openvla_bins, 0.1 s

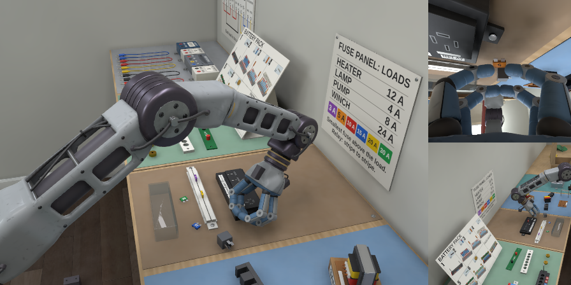R 67 184 932, -50 86 6, 62 40 -67, 13, tips 18 -14 130, 18 15 130, -18 7 130, -18 -6 130. Base. Camera 681, -1 -85 -52

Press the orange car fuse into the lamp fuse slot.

133 120 133 126 93 107 0 128 128 128 128 128 129 128 128 128 128 128 128 128 128 128
